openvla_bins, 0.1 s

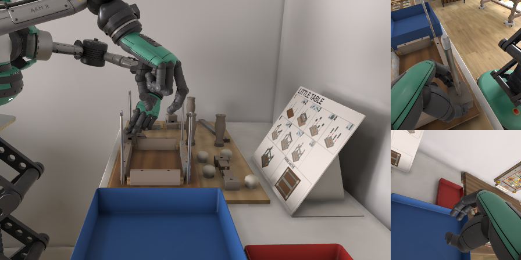R -66 -48 718, -2 96 27, 97 8 -22, 31, tips 15 24 124, 24 70 125, 6 70 126, -10 40 66, -21 39 59. L -215 -3 1273, -50 83 24, -4 -29 96, 37, tips 16 -19 125, 22 -72 126, 4 -72 126, -10 -40 66, -22 -39 60. Base. Camera 459, 4 -96 -27

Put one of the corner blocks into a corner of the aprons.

128 128 128 128 128 128 82 128 128 128 128 128 128 128 128 128 128 128 128 128 128 128 128 130 129 127 128 127 60 128 126 127 128 128 128 128 130 127 128 128 128 128 128 128 128 128 128
